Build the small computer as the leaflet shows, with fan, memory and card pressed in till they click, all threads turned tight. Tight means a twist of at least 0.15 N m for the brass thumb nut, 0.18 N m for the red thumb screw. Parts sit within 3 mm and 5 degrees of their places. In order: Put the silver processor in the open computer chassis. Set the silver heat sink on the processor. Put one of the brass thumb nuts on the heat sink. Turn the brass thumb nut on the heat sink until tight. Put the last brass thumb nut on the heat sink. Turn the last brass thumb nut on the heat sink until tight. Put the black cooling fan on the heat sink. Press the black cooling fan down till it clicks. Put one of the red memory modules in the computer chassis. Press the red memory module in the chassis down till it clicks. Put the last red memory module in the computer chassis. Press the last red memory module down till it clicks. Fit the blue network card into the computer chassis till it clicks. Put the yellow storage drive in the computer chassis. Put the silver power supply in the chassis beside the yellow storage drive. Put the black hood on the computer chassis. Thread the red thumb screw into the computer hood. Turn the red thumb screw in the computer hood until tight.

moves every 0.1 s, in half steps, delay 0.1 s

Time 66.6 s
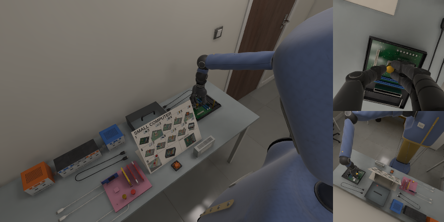C548 R552748491500600500425500566009t500484677i515515677m485516677e639623438

R497496497502598501500
R497496497500598500500e497514497
R497494497500596500500
R497496500500578500500
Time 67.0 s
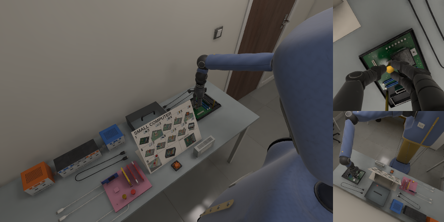C548 R552748490500600500499500600009t500484677i515515677m485516677e640625437

R498496499502554501500
R498494499502530501500
hold
hold
